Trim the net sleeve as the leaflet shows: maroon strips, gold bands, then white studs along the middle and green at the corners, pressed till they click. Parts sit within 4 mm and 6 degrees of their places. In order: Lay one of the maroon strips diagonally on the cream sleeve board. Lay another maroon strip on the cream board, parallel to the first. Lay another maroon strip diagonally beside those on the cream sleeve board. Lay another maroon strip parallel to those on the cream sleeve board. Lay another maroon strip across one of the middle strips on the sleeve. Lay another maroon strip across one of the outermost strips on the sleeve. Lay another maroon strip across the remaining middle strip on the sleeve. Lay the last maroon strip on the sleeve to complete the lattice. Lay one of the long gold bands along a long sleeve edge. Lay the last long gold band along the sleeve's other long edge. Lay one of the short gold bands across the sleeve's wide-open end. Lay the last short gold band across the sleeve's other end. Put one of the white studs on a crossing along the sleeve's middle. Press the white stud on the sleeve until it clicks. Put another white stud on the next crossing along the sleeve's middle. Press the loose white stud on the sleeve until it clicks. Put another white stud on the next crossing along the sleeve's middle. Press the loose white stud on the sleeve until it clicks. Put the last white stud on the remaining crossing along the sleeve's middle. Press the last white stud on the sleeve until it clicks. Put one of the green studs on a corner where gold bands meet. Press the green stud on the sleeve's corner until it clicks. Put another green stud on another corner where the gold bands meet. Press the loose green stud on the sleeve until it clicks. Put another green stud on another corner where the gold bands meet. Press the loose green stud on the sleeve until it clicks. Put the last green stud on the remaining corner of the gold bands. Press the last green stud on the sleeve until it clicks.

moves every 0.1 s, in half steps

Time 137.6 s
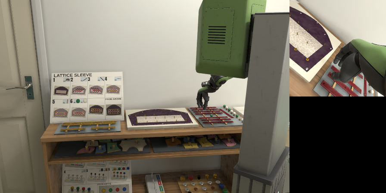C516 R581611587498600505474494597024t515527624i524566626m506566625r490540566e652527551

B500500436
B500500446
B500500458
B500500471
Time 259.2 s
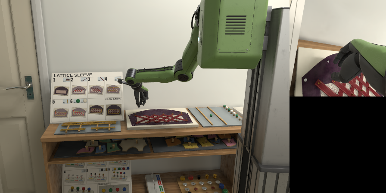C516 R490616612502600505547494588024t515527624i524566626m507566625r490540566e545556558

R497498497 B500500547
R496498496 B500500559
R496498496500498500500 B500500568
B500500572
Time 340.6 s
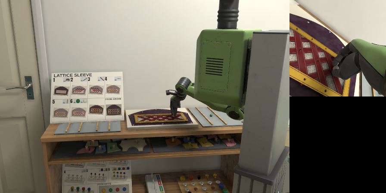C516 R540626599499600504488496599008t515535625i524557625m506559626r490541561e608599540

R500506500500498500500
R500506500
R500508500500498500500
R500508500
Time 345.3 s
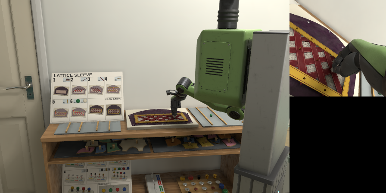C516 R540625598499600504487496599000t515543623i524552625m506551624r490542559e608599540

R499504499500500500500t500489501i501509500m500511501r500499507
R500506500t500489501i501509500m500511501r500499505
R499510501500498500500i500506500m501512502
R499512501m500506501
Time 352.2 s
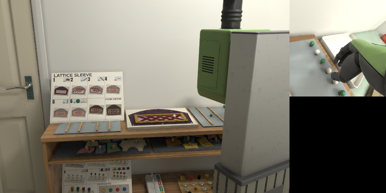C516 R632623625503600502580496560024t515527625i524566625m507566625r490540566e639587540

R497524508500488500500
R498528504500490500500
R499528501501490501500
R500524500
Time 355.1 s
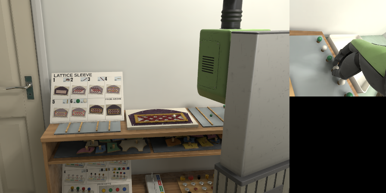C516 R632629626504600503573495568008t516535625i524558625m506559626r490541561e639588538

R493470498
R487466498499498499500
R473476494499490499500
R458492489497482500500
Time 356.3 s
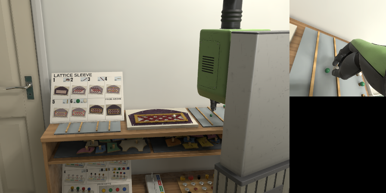C516 R597623611502600503529497596008t516535625i524558625m506559626r490541561e630598528

R436492458501468501500
R454494469501478501500
R474496483
hold
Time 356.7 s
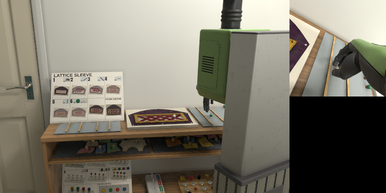C516 R587621604501600504512495599008t516535625i524558625m506559626r490541561e626602523

R497500500500500500500
Rt499506498i499497499
B500500501
R500500500500500500500 B500500508
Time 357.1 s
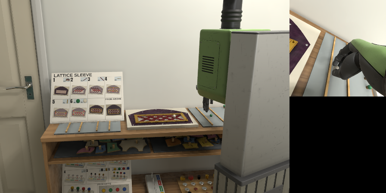C516 R587621604500600504512496599008t515535625i524558625m506559626r490541561e626602523

B500500523
R497500500 B500500541
B500500555
B500500565
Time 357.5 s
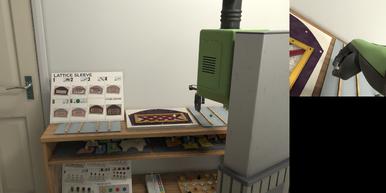C516 R572621605500600504501496600008t515535625i524558625m506559626r490541561e619602528

B500500571
B500500572
R499500499 B500500569
B500500561
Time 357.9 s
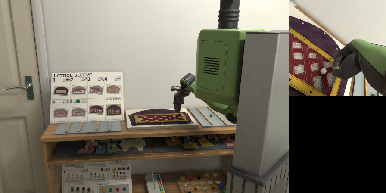C516 R542621602499600504481496598008t515535625i524558625m506559626r490541561e604602536

B500500550
R500500500 B500500535
R501500501 B500500519
R503500500
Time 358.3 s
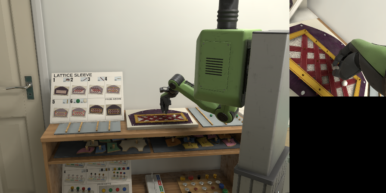C516 R526621597499600504470496595008t515535625i524558625m506559626r490541561e595602538

R503500500
hold
hold
hold
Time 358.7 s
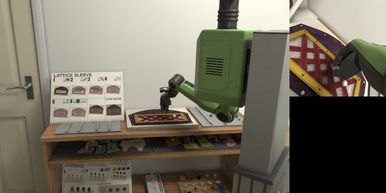C516 R526621597499600504470496595008t515535625i524558625m506559626r490541561e595602538

R500514500500498500500
R500526500500496500500
R500524500
R499512499500498500500
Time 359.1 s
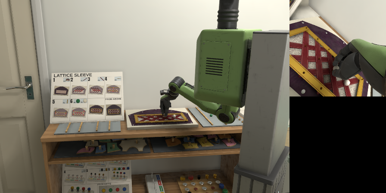C516 R526625597498600504469496595008t515535625i524558625m506559626r490541561e596602537

R499506499
R500504500
R500506500
R500506500500498500500
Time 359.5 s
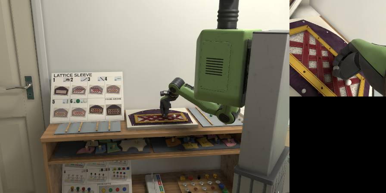C516 R526626597499600504468496595008t515535625i524558625m506559626r490541561e596602537

R500506500
R500506500
hold
hold
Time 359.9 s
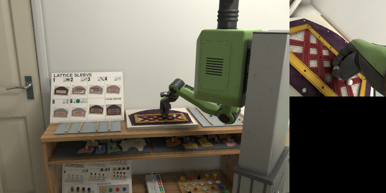C516 R526627597499600504467496594008t515535625i524558625m506559626r490541561e597603536

hold
Rt500503500i500499500m500498500
Rt500501500i500500501m500499500
Rt500499500i500502500m500502500
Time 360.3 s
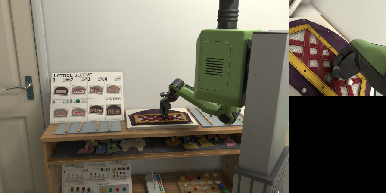C516 R526627597499600504467496594010t515534625i524558626m506559626r490541561e597603536

Rt500497499i500503499m500503499
Ri500503499m500503499
Rm500502500
Rr500499502
Rr500499504
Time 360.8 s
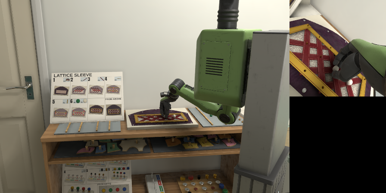C516 R526627597499600504467496594015t514531624i524561625m506562626r490541561e597603536

R501496499r500499504
R501490499500502500500r500500503
R501486499
R499486499r500500501
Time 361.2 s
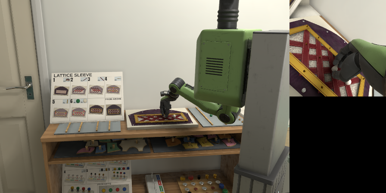C516 R527626597499600504468496595016t515531624i524561625m506562626r490540565e597602537

R499490499
hold
hold
Rt500503500i500498500m500495499
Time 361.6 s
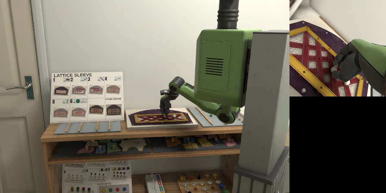C516 R526624597499600504468496595015t515531624i524561625m506562626r490540566e596602537

Rt500504500i500497500m500494499
Rt500504500
Rt500504500i500497500m500495500
Rt500504500i500497500m500496500
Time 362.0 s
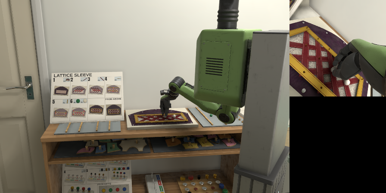C516 R526624597499600504468496595005t515536624i524558625m506555625r490540566e596602537

Rt500504500i500497500m500496500
Rt500504500i500496500m500496500
Rt500504500i500496500
Rt500504500i500496500
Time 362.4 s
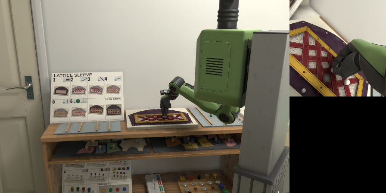C516 R526624597499600504468496595000t515541624i524553625m506551625r490540566e596602537

R500504500t500502500m501500500
R500508500t500505499i499499500m500497499
R503514500t501510496i499497498m500495498r500500497
R504518502t501508497i499498499m499496499
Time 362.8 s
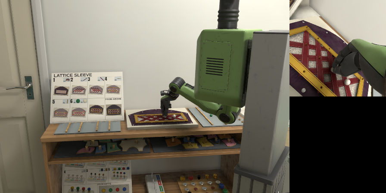C516 R527625597498600505468495595000t515542624i524553625m506549624r490540564e597602537

R504522502t501509497i499496499m500497499r500500497
R507526502t500507498i499497499m500498499r500500497
R507530502r500501498
R508532503r500501498
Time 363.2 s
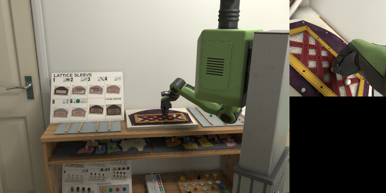C516 R527626597497600506468494595000t516542624i524553625m506549624r490541561e598602537

R508534503
R508536503
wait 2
R505526503m500498500
R501516501
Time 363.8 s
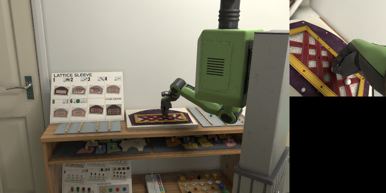C516 R527626597497600506468494595000t516543624i524554625m506549624r490541560e598602537

R499506501t500506498r500501499
R497498500
R497498500t500502499i499500500m500502500r500500501
Rt499495499i500505500m500508500r500499504
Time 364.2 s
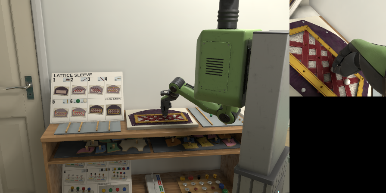C516 R527625597499600504468496595000t516542624i523553625m506549625r490542560e597602537

Rt499490500i501509501m500512501r500499505
Ri500508500m500512501r500499505
Rt500493501i500505500m500510501
Rm500503500
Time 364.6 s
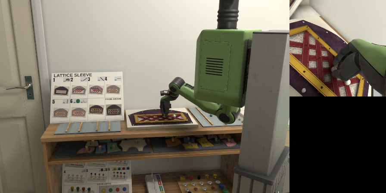C516 R526625597499600504468496595014t515533624i524561625m506562625r490540566e596602537

hold
hold
R500502500m500499500
R500506500
R500510500500498500500
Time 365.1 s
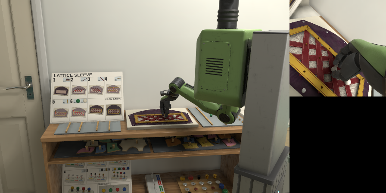C516 R526626597499600504468496595016t515532625i524562625m506562625r490540566e597602537

R500510500
R500510500500498500500
R499510501
hold
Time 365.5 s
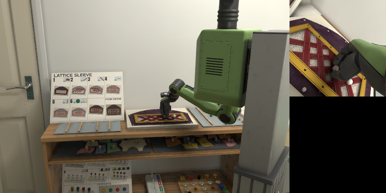C516 R526628597499600504467496594016t515532625i524562625m506562625r490540566e597603536

hold
hold
Rt500506500i500496500m500496500
hold
Ri500496500m500495500
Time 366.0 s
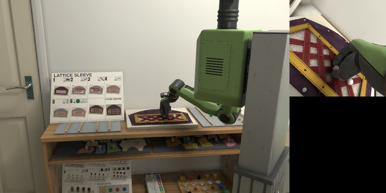C516 R526628597499600504467496594011t515534625i524560625m506560625r490540566e597603536

Rt500500499i500495500m501500500
R500502500t500505498i500499499m500499499
Rt500507498i499499499m500498499r500500498
Rr500500497
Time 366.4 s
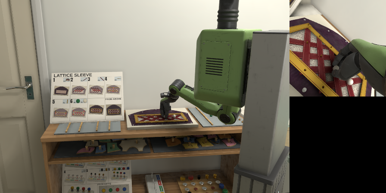C516 R526628597499600504467496594010t515534624i524559625m507559625r490540566e597603536

R500498500
R500496500i500498500r500500497
R499494501r500501498
R499494501
